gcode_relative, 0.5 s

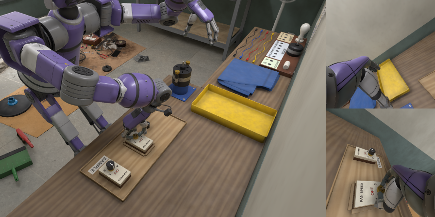R 462 -102 38, 0 0 -100, -56 -83 0, 9, tips 17 30 107, 18 62 108, 6 46 63, -10 43 56. L 525 251 340, 0 0 -100, -100 0 0, 96, tips 15 12 123, 21 -106 124, 4 -106 125, -13 -107 122. Base. Camera 840 -590 761, -35 65 -67, 86 51 5

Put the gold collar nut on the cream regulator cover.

T1 G91 G1 X1.3 Y2.3 Z0.1 A-0.2 B0.1 C-60.7 S0.0
